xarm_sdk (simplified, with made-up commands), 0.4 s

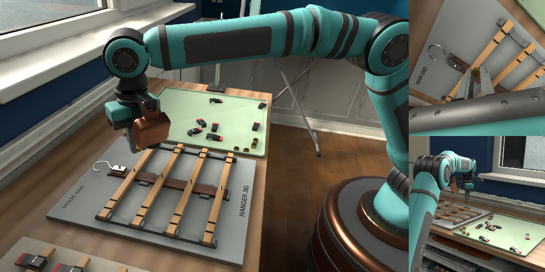R 943 253 85, 0 0 -100, -74 -68 0, 14. Base. Camera 738 764 467, 7 -83 -55, -99 -12 4
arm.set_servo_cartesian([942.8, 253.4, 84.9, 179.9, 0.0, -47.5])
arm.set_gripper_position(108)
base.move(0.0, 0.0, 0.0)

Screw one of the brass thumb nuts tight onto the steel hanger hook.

arm.set_servo_cartesian([981.9, 284.6, 68.4, 180.0, 0.1, -39.5])
arm.set_gripper_position(0)
